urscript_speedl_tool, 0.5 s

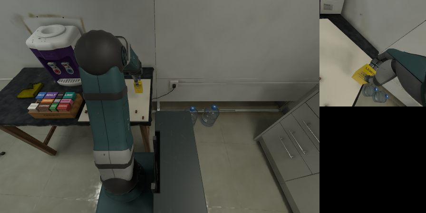R -139 590 655, 0 100 1, -1 -1 100, 26, tips 15 26 124, 24 68 125, 6 67 125. Base. Head -90 52. Camera 1533, 0 79 61, 100 0 0

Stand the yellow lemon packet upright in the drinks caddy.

speedl(in_tool([-0.006, -0.146, -0.020, 0.01, 0.00, 0.00]), a=5)
rq_move(222)
set_thumb([0.001, -0.005, 0.001])
set_index([0.001, 0.003, 0.000])
set_middle([0.000, 0.002, 0.001])
set_base([0.000, 0.000, 0.000])
set_head([0.00, 0.00])
